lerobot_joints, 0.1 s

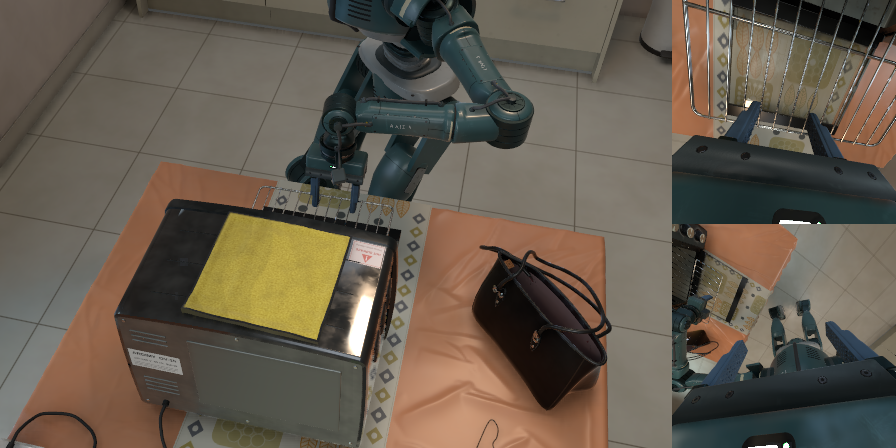R joints 153 0 -109 53 -28 115 -124, 353 2 1375, 0 0 -100, 0 -100 0, 110. L joints 69 79 -71 117 81 -90 83, 391 379 940, 8 7 -100, 71 -70 1, 65. Torso joints 390. Camera 980 1274 2041, -37 -56 -74, -84 54 2
{"right_j1.pos": 153.3, "right_j2.pos": 0.2, "right_j3.pos": -109.5, "right_j4.pos": 52.6, "right_j5.pos": -28.0, "right_j6.pos": 115.1, "right_j7.pos": -124.4, "right_grip.pos": 100, "left_j1.pos": 69.4, "left_j2.pos": 79.2, "left_j3.pos": -70.7, "left_j4.pos": 116.9, "left_j5.pos": 80.5, "left_j6.pos": -89.6, "left_j7.pos": 82.5, "left_grip.pos": 59, "t1.pos": 389.7}

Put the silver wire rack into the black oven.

{"right_j1.pos": 153.3, "right_j2.pos": 0.2, "right_j3.pos": -109.5, "right_j4.pos": 52.6, "right_j5.pos": -28.0, "right_j6.pos": 115.0, "right_j7.pos": -124.4, "right_grip.pos": 100, "left_j1.pos": 69.4, "left_j2.pos": 79.1, "left_j3.pos": -70.6, "left_j4.pos": 116.0, "left_j5.pos": 80.3, "left_j6.pos": -89.6, "left_j7.pos": 81.8, "left_grip.pos": 41, "t1.pos": 389.8}
